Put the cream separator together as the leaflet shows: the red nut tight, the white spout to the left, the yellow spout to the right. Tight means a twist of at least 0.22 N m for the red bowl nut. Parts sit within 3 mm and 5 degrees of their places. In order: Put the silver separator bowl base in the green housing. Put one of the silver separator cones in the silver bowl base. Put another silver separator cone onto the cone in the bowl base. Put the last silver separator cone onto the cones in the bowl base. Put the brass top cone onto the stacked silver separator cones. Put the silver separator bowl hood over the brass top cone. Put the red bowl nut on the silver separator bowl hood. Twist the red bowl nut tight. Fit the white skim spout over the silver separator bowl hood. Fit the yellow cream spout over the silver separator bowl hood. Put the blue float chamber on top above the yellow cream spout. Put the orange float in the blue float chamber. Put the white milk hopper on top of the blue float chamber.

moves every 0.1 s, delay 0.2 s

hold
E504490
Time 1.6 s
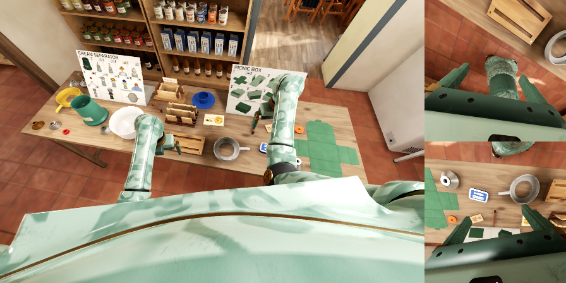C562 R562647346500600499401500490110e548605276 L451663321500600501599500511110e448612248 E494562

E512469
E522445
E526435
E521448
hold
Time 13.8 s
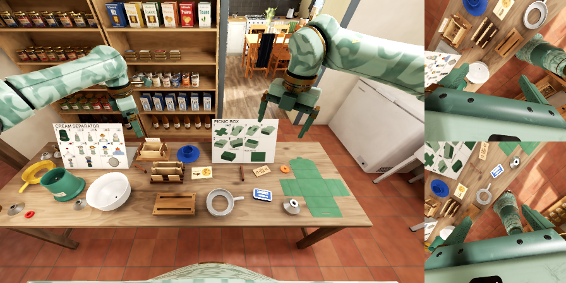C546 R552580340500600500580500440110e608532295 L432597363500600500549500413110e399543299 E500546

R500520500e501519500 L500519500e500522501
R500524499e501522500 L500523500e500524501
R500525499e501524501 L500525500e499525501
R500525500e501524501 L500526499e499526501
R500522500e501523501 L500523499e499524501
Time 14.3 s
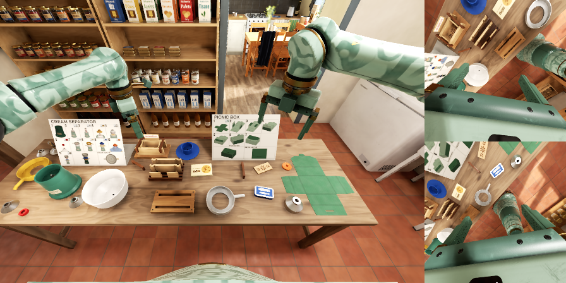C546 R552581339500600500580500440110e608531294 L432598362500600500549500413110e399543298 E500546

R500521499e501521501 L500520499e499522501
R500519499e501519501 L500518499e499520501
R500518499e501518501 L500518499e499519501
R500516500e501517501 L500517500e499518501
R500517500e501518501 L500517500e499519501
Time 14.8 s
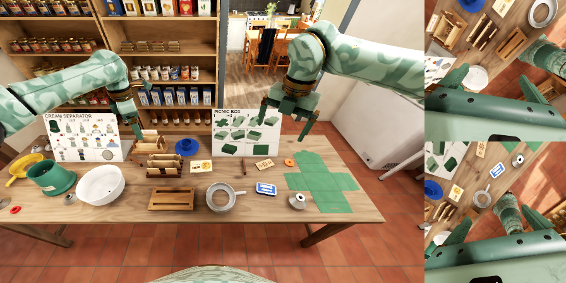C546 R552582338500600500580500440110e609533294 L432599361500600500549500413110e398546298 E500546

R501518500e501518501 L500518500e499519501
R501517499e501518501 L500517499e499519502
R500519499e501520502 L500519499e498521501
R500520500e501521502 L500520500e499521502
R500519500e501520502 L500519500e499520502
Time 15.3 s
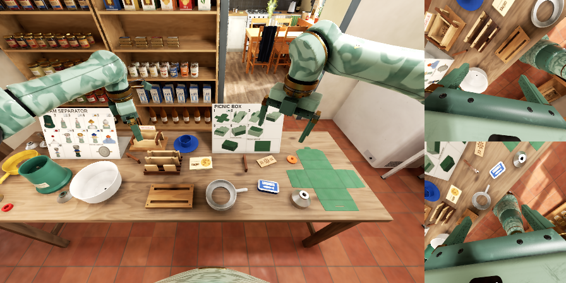C546 R552581337500600500580500440110e609532293 L432599360500600500549500413110e397545297 E500546

R500518500e501519502 L500518500e498519502
R500520499e501521502 L500520499e498521502
R500521499e501521502 L500521499e498522502
R500520500e501520502 L500520499e498521502
R500519499e501520503 L500520499e498520502
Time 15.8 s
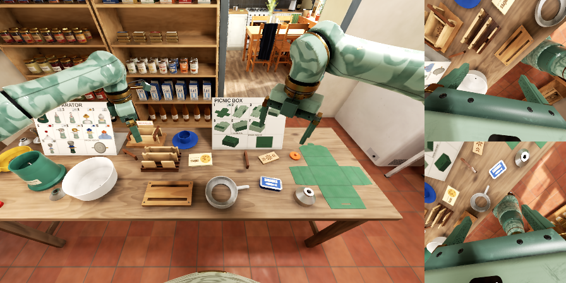C546 R552581335500600500580500440110e610532292 L432599358500600500549500413110e396545296 E500546

R500519499e501520503 L500519500e498519502
R500518499e501519503 L500518500e498519503
R500519500e501521503 L500519499e498521503
R500519500499500500500e501520503 L500519499e498520502
R500517499e501517503 L500516500e498517502
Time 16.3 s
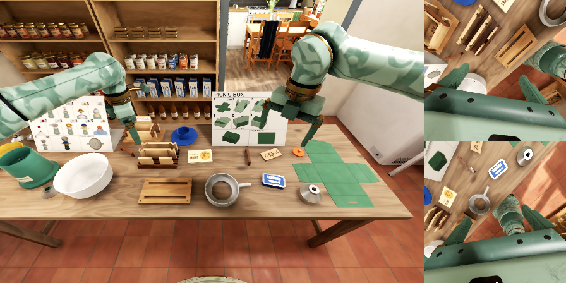C546 R552581333500600500580500440110e610532291 L432599356500600500549500413110e395546294 E500546

R500517499e502517502 L500516500e498517503
R500518499e502519503 L500518499e497519503
R500520500e503522503 L500520499e497522503
R500520500e503522503 L500520499e497522503
R500519499e503521503 L500519499e497520503
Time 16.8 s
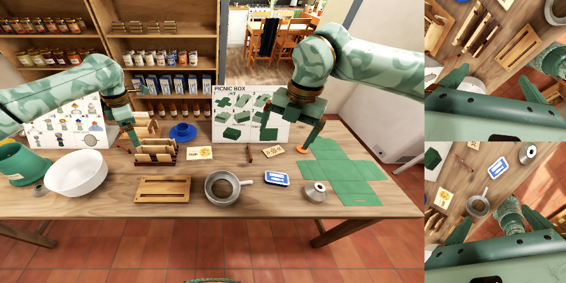C546 R552581331500600499580500440110e611533290 L432599354500600500549500413110e393547293 E500546

R500518499e503520503 L500518500e497519503
R500518499e503521503 L500517499e497519503
R500515499e502519503 L500515499e497518503
R500511499e502516503 L500511499e497515503
R500507499501500500500e502511502 L500507499e498510503
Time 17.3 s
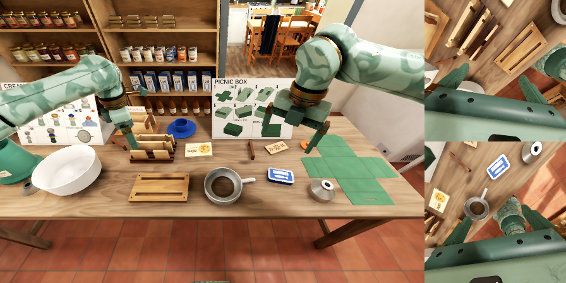C546 R552581327500600499580500440110e612534288 L432598350500600500549500413110e391547290 E500546

hold
hold
hold
hold
hold
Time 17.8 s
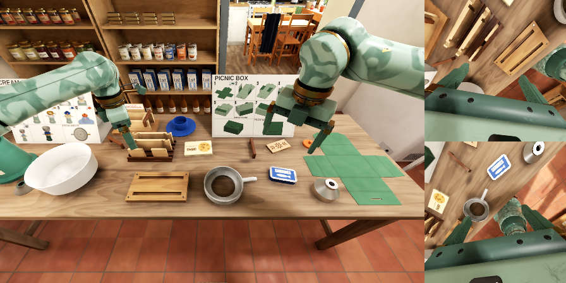C546 R552579325500600500580500440110e613533287 L432596348500600500549500413110e390546289 E500546

R511506499500502500460
R523512498500504500460
R536520497500506500475
R544525497500508500500
R551529497500510500500
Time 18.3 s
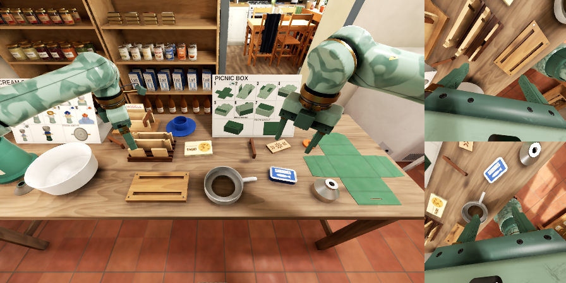C546 R558582325500600500578500437070e616535284 L432596348500600500549500413110e390546289 E500546

R554531496500511500500
R555534496500511500500
R554535497500511499500
R552537497500511499500
R550539497500511500500
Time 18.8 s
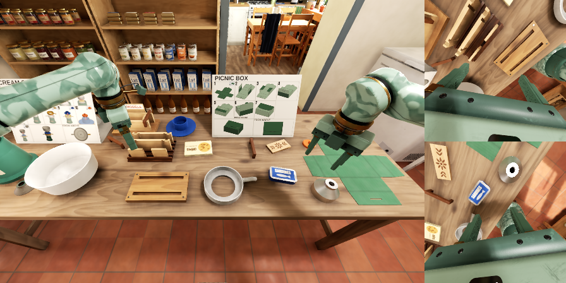C546 R586599323499600500565500424064e630542268 L432596348500600500549500413110e390546289 E500546

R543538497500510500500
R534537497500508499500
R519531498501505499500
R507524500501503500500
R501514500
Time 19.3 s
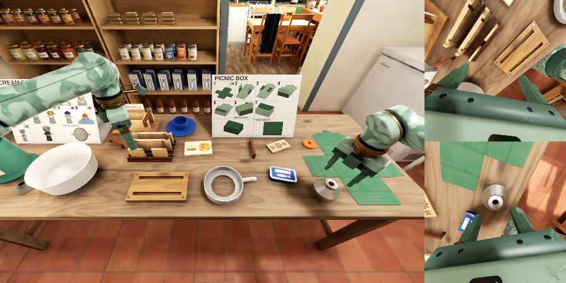C546 R608619321500600499551499414064e634548256 L432596348500600500549500413110e390546289 E500546

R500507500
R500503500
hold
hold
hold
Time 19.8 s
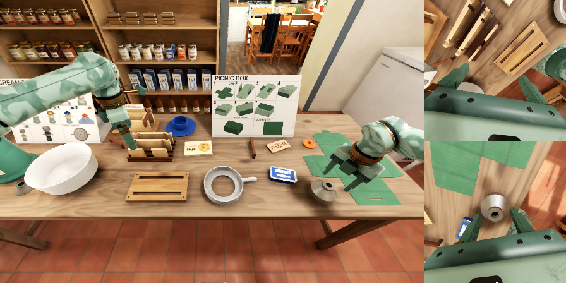C546 R609625321500600500549500413064e634550256 L432596348500600500549500413110e390546289 E500546

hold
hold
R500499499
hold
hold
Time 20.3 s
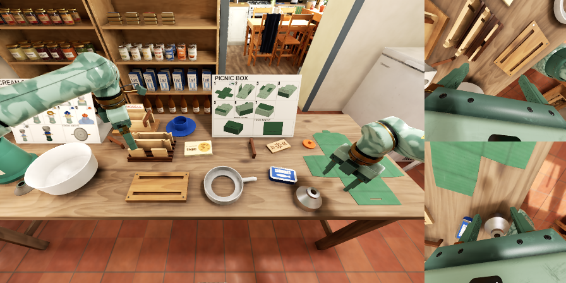C546 R609625321500600500549500413064e634550256 L432596348500600500549500413110e390546289 E500546

hold
R492495497500497500500
R483491494500493500500
R473487492500489500500
R466487490500487500500
R465493489500486500500
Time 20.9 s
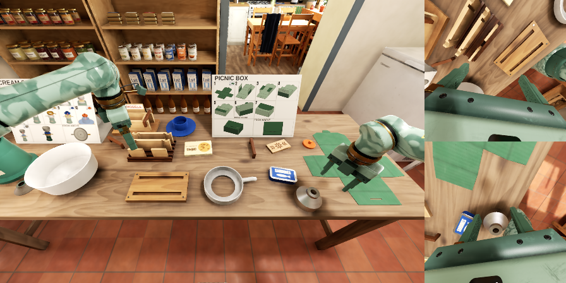C546 R605622320500600500555500416064e634549256 L432596348500600500549500413110e390546289 E500546

R468500490500487500500
R481508494500492500500e497501508
R493513497
R499511499
R500506499
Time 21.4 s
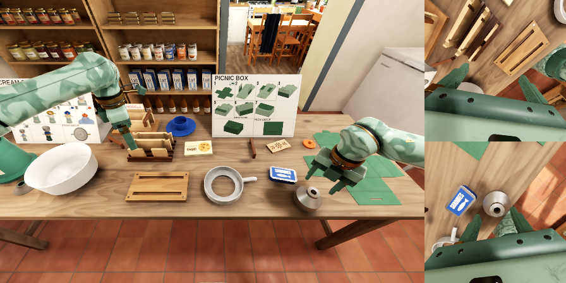C546 R590622316501600500570500429064e633549260 L432596348500600500549500413110e390546289 E500546

hold
hold
R500500500
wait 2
R499502497
R499505495
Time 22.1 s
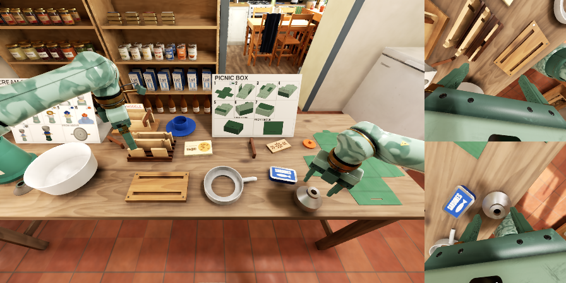C546 R590624315500600500570500429064e633550260 L432596348500600500549500413110e390546289 E500546

R499509495
R499512497500499501500
R499513499
R500512499500500500500
R500509500
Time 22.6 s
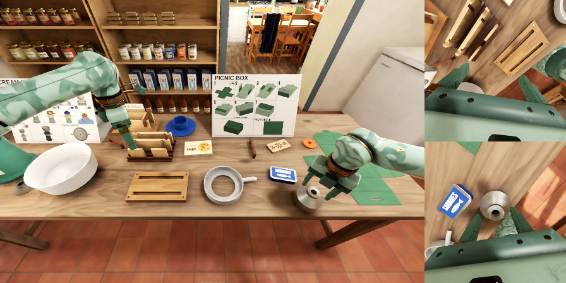C546 R590629314500600500571500429064e633551260 L432596348500600500549500413110e390546289 E500546

R500505499
R500502499
hold
hold
hold
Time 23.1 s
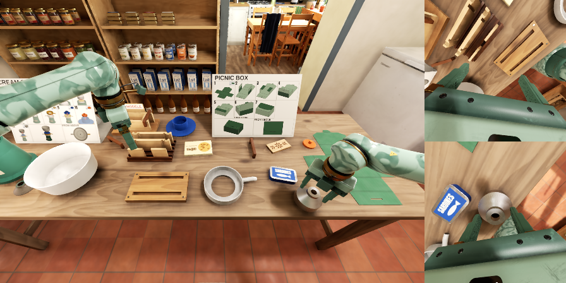C546 R590632314500600500571500429064e632553260 L432596348500600500549500413110e390546289 E500546

R500499500500500500460
R500499500500500500460
R500499500500500500460
R500500500500500500461
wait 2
R500494499 L500500495500501500500
